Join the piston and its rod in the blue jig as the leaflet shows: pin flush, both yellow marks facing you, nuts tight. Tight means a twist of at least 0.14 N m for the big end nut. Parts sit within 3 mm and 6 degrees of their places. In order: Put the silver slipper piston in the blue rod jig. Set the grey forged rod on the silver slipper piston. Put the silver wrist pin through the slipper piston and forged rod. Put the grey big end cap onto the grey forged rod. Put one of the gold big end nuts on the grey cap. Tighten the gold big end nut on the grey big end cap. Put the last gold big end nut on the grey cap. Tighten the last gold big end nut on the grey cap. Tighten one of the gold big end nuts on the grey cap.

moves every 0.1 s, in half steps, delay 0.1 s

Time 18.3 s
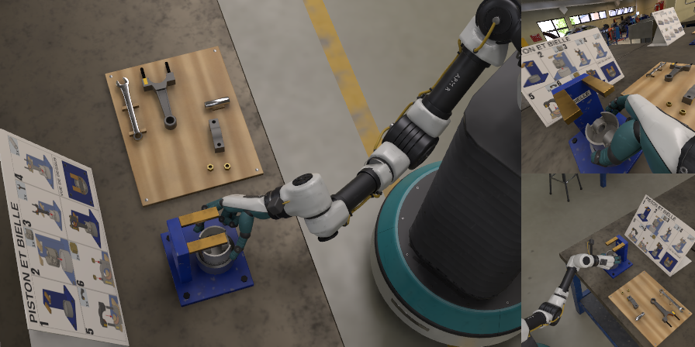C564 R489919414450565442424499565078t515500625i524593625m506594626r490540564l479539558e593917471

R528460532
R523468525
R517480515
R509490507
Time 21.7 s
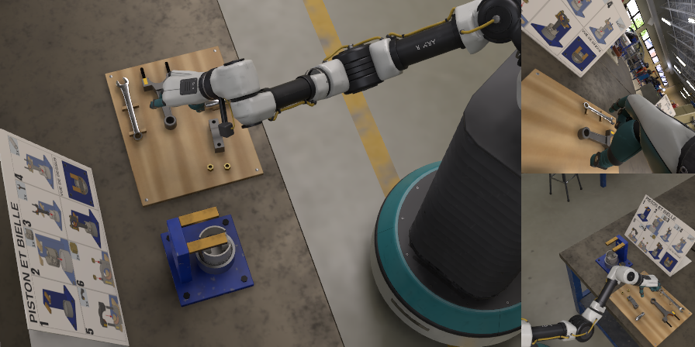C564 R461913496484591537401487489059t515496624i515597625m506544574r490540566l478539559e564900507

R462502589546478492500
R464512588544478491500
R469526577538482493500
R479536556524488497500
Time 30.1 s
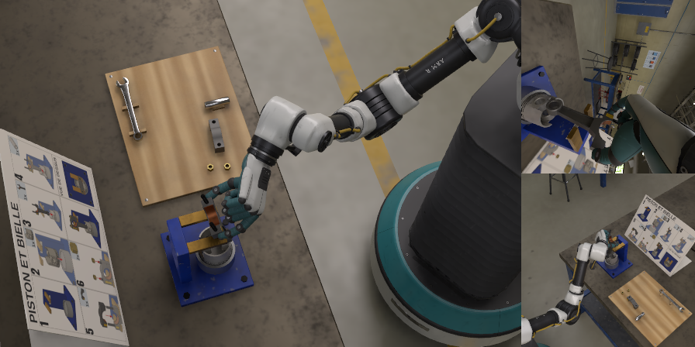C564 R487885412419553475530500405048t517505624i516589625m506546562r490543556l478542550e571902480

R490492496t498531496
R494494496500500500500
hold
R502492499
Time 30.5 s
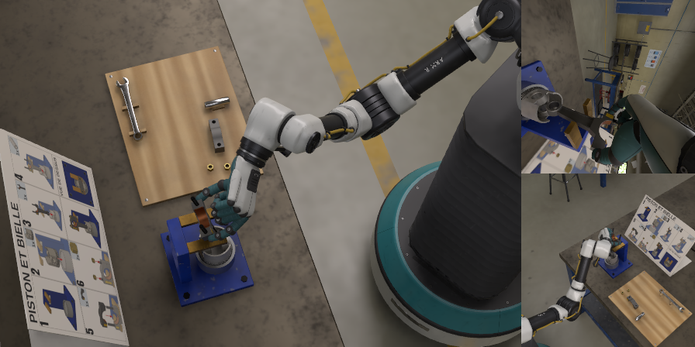C564 R483885411420554475530500405048t516505624i516589625m506546562r490543556l478542550e570900479

hold
hold
hold
hold
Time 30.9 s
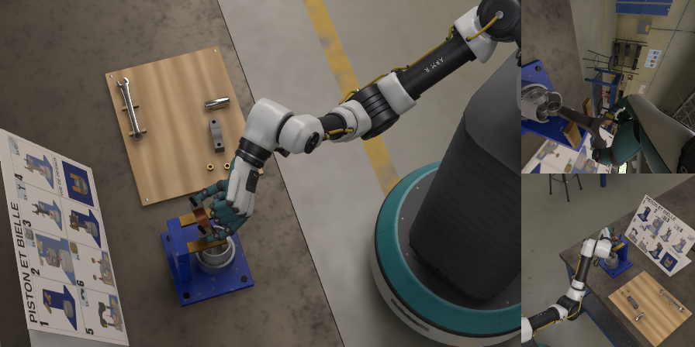C564 R483885411420554475530500405048t516505624i516589625m506546562r490543556l478542550e570900479

hold
R504500500499500498500
R504504500
R503506501
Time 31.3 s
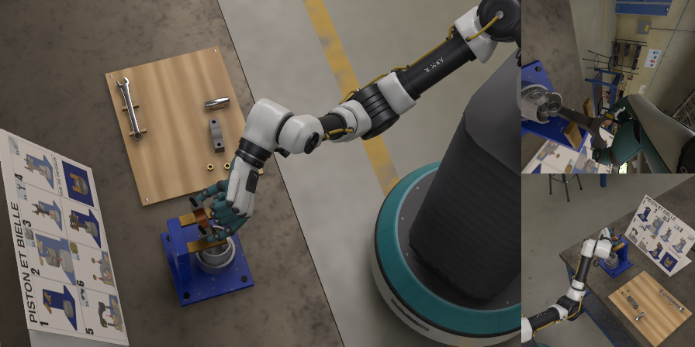C564 R483886411420555475530500405048t516505624i516589625m506546562r490543556l478542550e570900479

R498500501
R495498498
R495496498499500503500
R499496498
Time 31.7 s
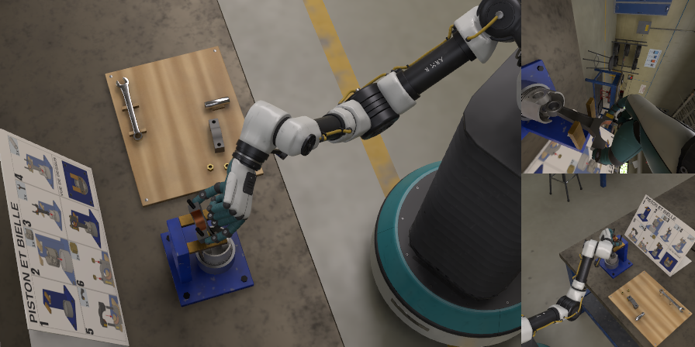C564 R482888410420554474530499405048t516505624i516589625m506546562r490543556l478542550e570900479

R504498500498500505500
R510498503497500510500
R512502504498500512500
R514500503496500512500
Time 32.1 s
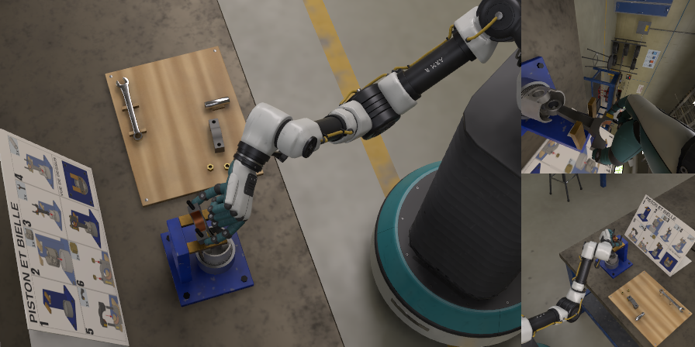C564 R482889411417550474530500405048t516505624i516589625m506546562r490543556l478542550e571903481

R514500503496500510500
R514502503496500512500
R515502505496500512500
R515500505496500512500
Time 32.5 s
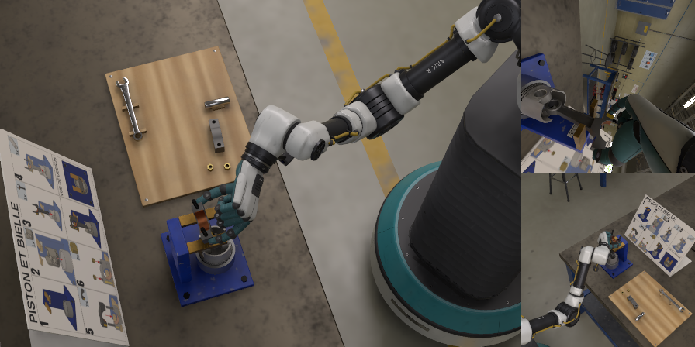C564 R485890411413541472530500405048t515505624i516589625m506546562r490543556l478542550e574908484

R515498505496500512500t501531497
R514498503496500512500
R514498503496500512500
R517498504495500515500
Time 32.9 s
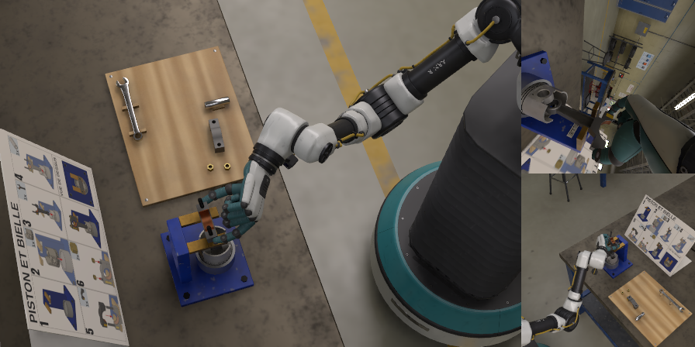C564 R487890412410534471530500405048t516504624i516589625m506546562r490543556l478542550e577912487

R517496504495500515500
R514498503496500512500
R510500503497500508500
R507504501
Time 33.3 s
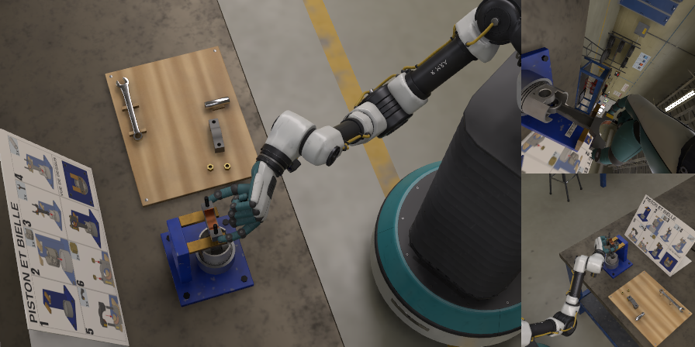C564 R489891413408525471530499405048t516504625i516589625m506546562r490543556l478542550e581916489

R504506500
R504506500
R504504500
R506504500
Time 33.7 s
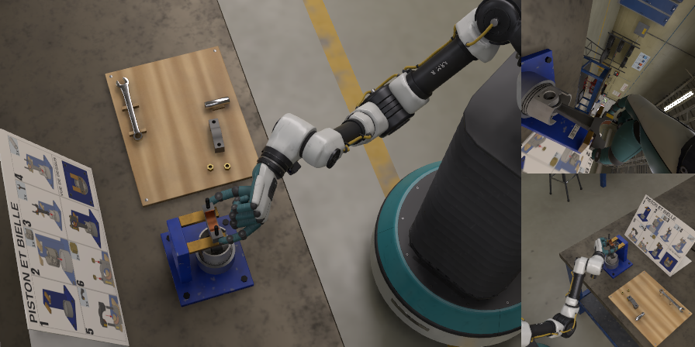C564 R489893413408525471530499405048t516504625i516589625m506546562r490543556l478542550e582917490

R504502500
R504502500
hold
hold
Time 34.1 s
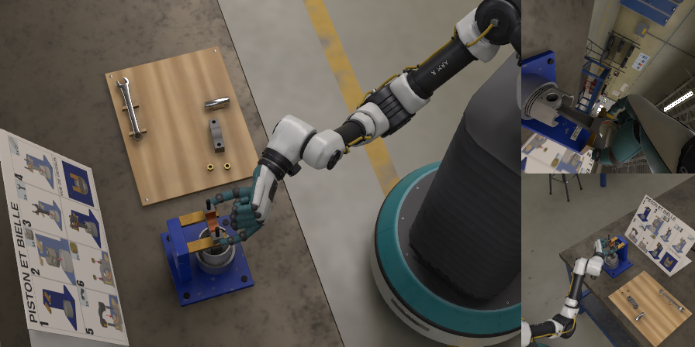C564 R489894413408525471530499405048t515504624i516589625m506546562r490543556l478542550e582917490

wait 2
R504496500
R505498502t500524498i501477498
Rt500508500i500492500
Rt500499500i500501500
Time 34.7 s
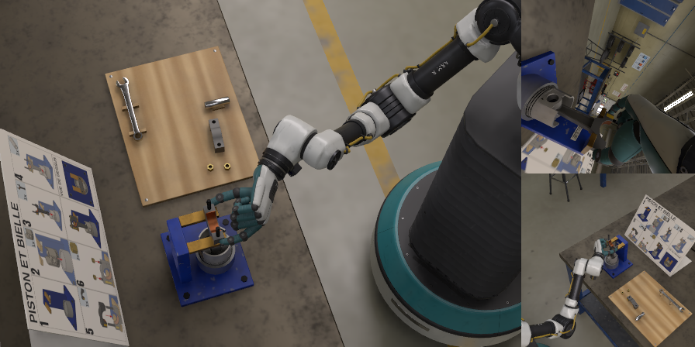C564 R489895413408525471530499405049t515503624i515590625m506546562r490543556l478542550e582917490

Rt500496500i500503500
Rt500495500i500504500
Rt500492500i500507500m500499505r500498504l500498504
Rt500495500m500499506l501497504
Rt500498500i500503500m500500506r500498507l500499504
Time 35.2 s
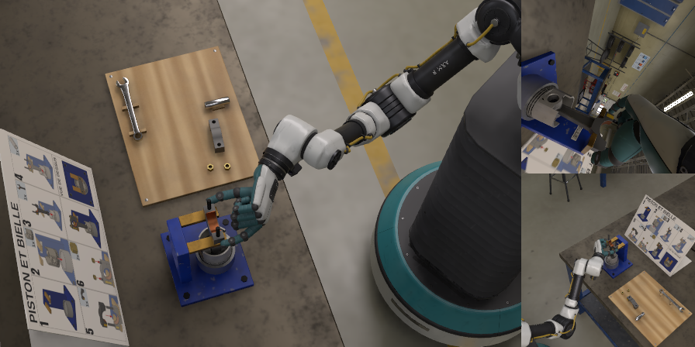C564 R489895413408525471530499405059t515497624i515597625m506545565r490542557l478541552e582917491

Rm500500506l500500502
Ri500499500m500499505r500500504l500500502
Rm500499504r500500502
Rr500500502l501500502
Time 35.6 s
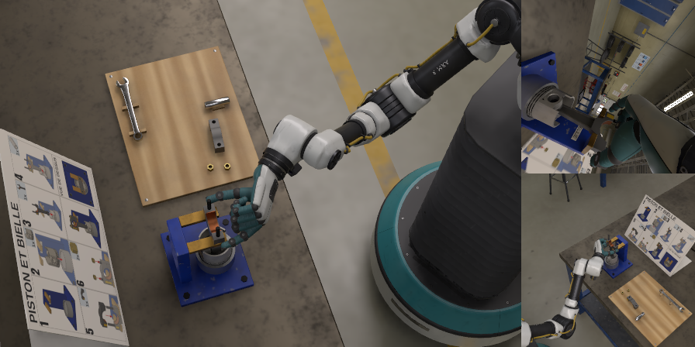C564 R489895413408525471530499405059t515496624i515597625m506544573r490541564l478540556e582917491

Rm500500501r500500502
R506494500m500500501l500500502
R522490506l500500502
R540486514500502500500t500501500i500498500l500499502
R555486530494510491500t500506501i500493501m500500499l501499501
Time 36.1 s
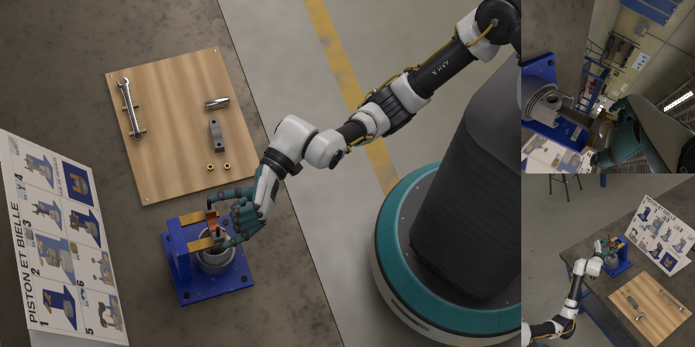C564 R492894414408525471530499405059t515496624i515597625m506544574r490541566l478540559e584919492

R558488541488518481500t500505500i500495500m500500501
R539496549482526473500t500511500i500488500m500500501
R516506550479534465500t500509500i500490500m500500501
R498512548476536462500t500510500i500489500
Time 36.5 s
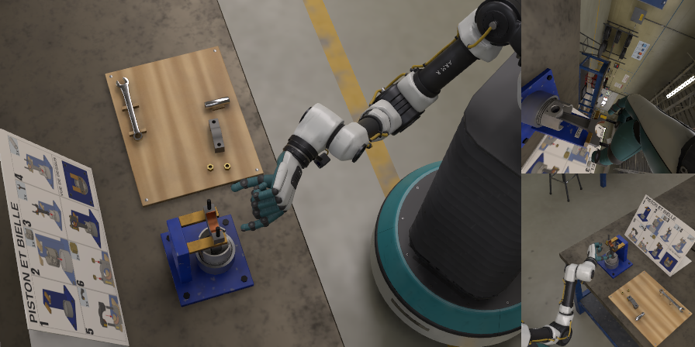C564 R501893423409536481515486402046t515505625i515587626m506544575r490541566l479539559e589924496

R493512548476538462500t500510500i500488500
R493510548477538464500t500509500i500489500
R493510548476538462500t500509500i500493500
R493512548476536462500t500509500i500494500
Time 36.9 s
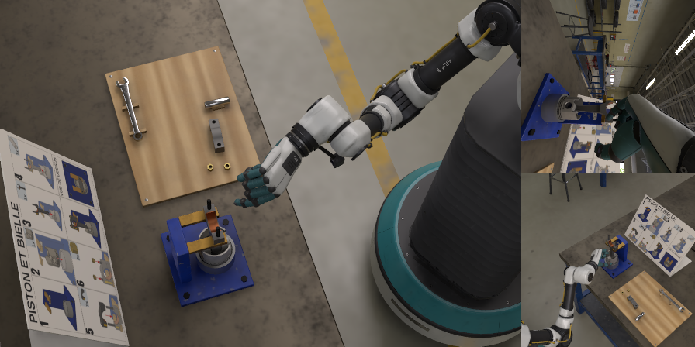C564 R500898434419559496483469406027t515516625i515573626m506544575r490541566l479539559e588923500

R492512551477536464500t500502499i500494499m500500499
R492514551475538465500t501512497i501483496m500500497r500500498l500501498
R491514553473538466500t500504499i500496499m500500499r500499500l500501500
R491514553474538467500t501513498i501490498m500500498r500500499l500500499
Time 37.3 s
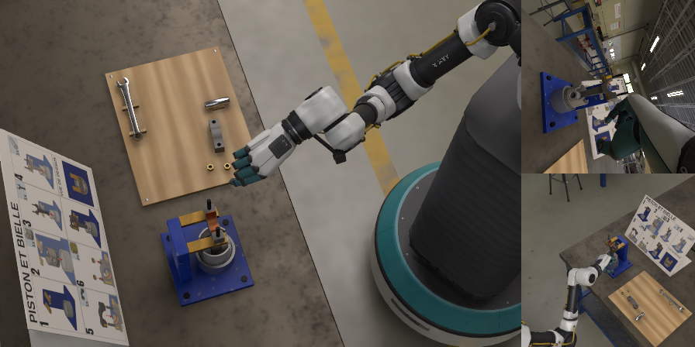C564 R498903446440580502446462425010t516527623i516560623m506544573r490540565l479540558e584921507

R492514555473540470500t499498501i499509502m500500502r500500502l500500501
R492516555470540473500r500500501
R492514555469540476500l500500501
R493516557468542479500t500497501
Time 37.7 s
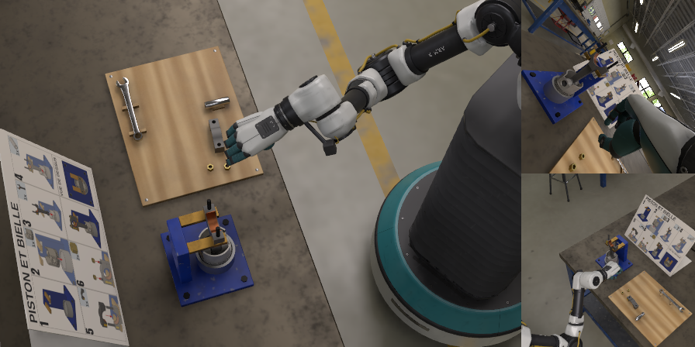C564 R497907456456590499424462448014t515527624i515567625m506544574r490540566l479539559e581917519

R494516559467544481500
R494518559466544486500
R495518556465544488500
R495518556466546490500
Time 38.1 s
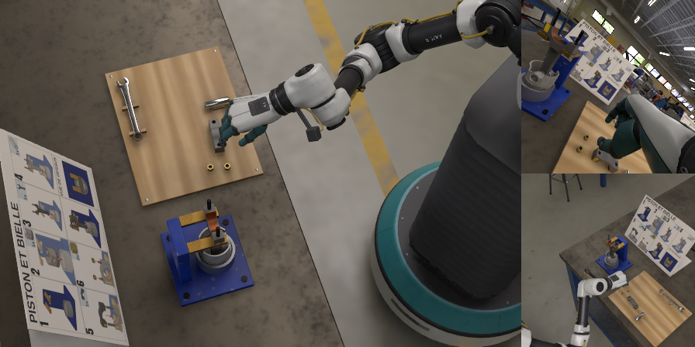C564 R495911468466593489408464484017t515525625i515569625m506544575r490540566l479539559e580912535

R496518555465548495500
R496518555467548498500
R498518555468546500500
R498518553468548502500
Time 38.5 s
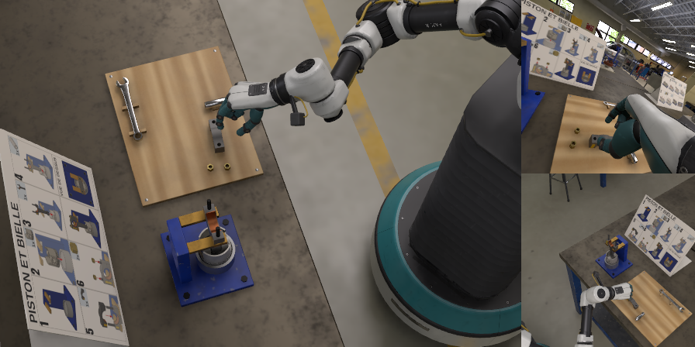C564 R494916481462590477409469529016t515525625i515569625m506544575r490540566l479539559e581905548

R498518553469548504500
R498520553470550506500
R498518553470550506500
R499520550470550506500
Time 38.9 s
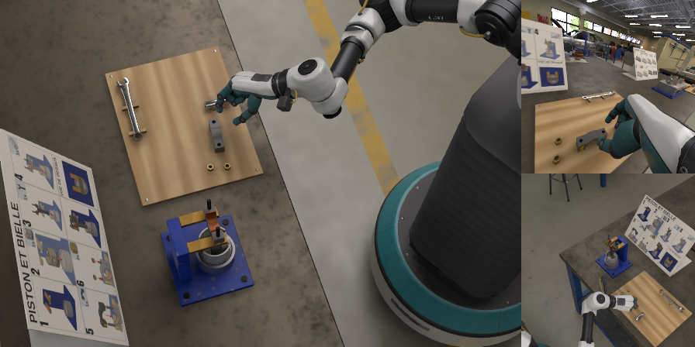C564 R493921492450582473427477565016t515525625i515569625m506544575r490540566l479539559e584904552

R499518550472548505500
R499520550470548506500
R497518546473546507500
R499514539476540505500
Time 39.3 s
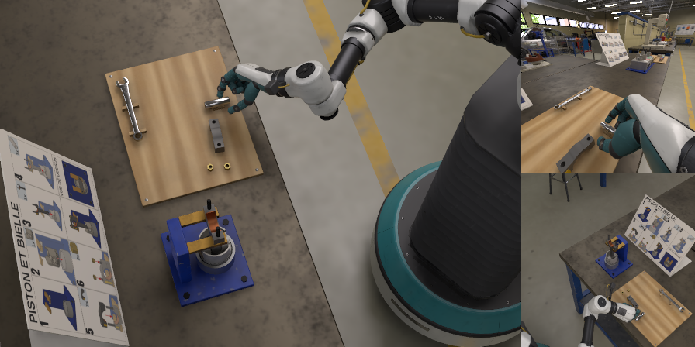C564 R491925503437574476455491589016t515525625i515569625m506544575r490540566l479539559e585905552

R500508528482530503500
R500504517490518502500
R500502511494510500500
hold
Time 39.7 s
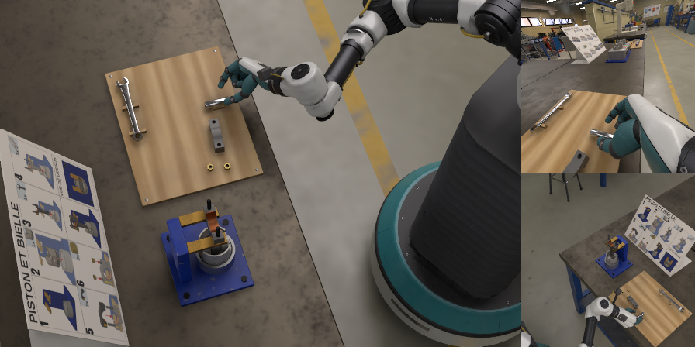C564 R491927507433571479469499595016t515525625i515569625m506544575r490540566l479539559e585906551

R503496501500502500500
hold
hold
hold
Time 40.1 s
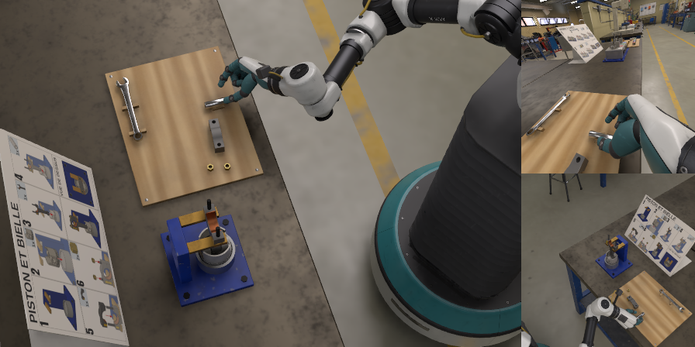C564 R491927508432571479470500596016t515525625i515569625m506544575r490540566l479539559e585906551

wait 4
R501498497
hold
R501496497
hold
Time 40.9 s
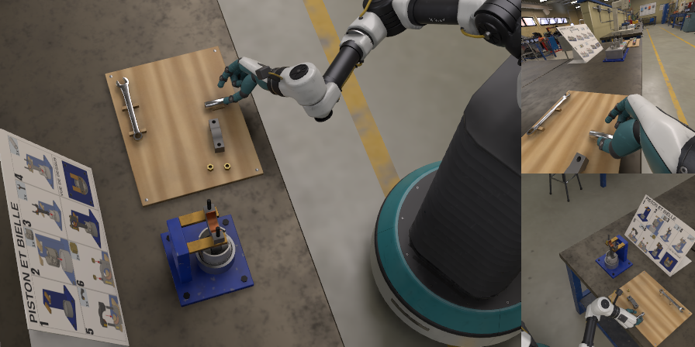C564 R491927507432571479470500596016t515525625i515569625m506544575r490540566l479539559e585906550

hold
R497512497
R492526497498500501500
R491530495
R494526496
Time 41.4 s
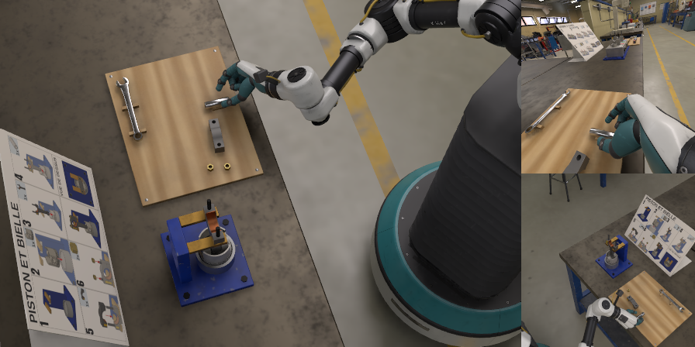C564 R489932507432571479470501596016t515525625i515569625m506544575r490540566l479539559e587910547

R496520495
R497514497
R499506498
R500500500
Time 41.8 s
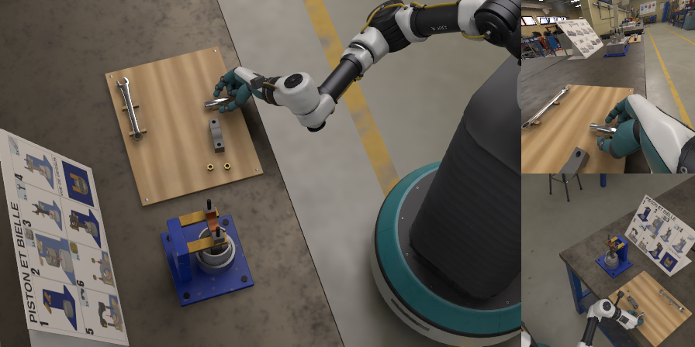C564 R488936506432571479470500596016t515525625i515569625m506544575r490540566l479539559e588913544

hold
hold
Rt500507500i500495500
hold
Ri500495500
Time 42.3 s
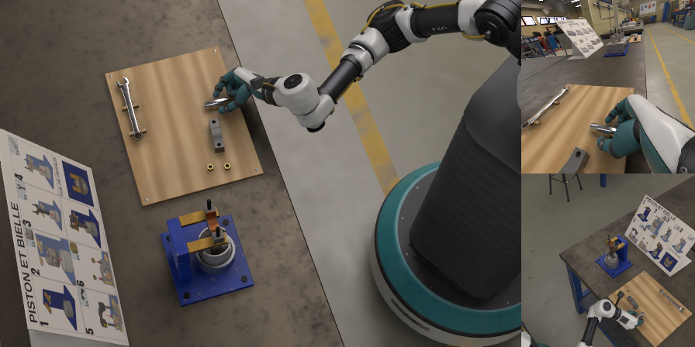C564 R488936506432571479470500596010t515529625i515566625m506544574r490540566l479539559e588913544

Rt500505500i500495500
Rt500505500i500495500
Rt500505500i500495500
Rt500504499i500496499
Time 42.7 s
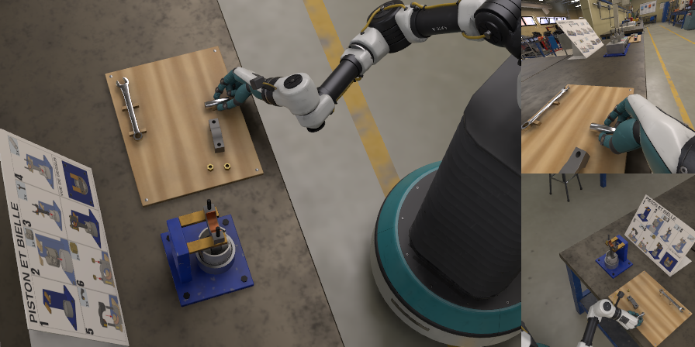C564 R488936506432570479470500596005t515533625i515562626m506544574r490540566l479539559e588913544

Rt501509497i502491497m500500497r500500498l500500499
Rt501514495i502486495r500500497l501500497
Rt501514495m500500497
Rt501516495i502485495m500500497r500500497
Rt501515495m500500497r500500497l501500498
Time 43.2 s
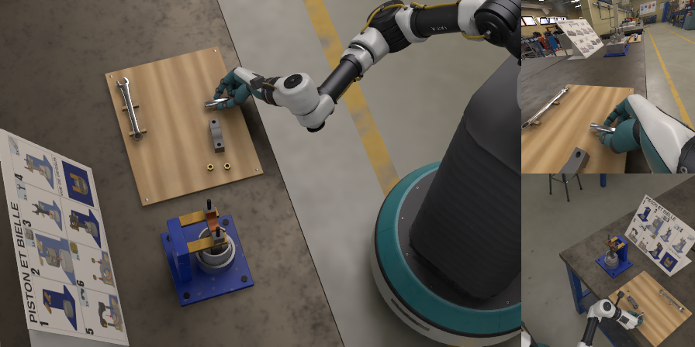C564 R488936506432570479470500596003t515534624i515561625m506544570r490540562l479539556e588913544

Rm500500497l500500498
Rm500500497r500500497l500500498
Rm500500497r500500497l500500498
R502494499
R502482499m500500497r500501498l500501498
R503464497
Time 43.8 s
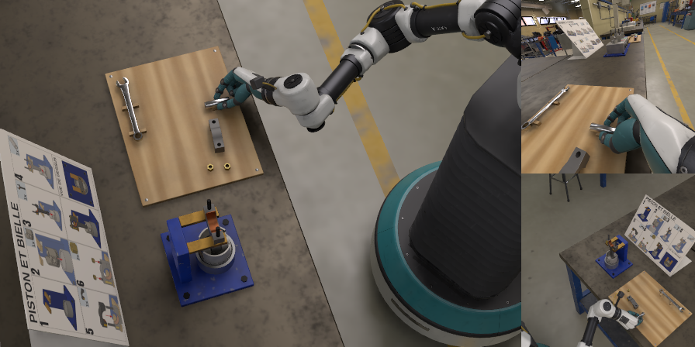C564 R488935506432571479470500596003t515534624i515561625m507544566r491540558l479540553e588913544

R508448482
R514444460m500501498r499501499l500501499
R520460432501500502500
R526478410
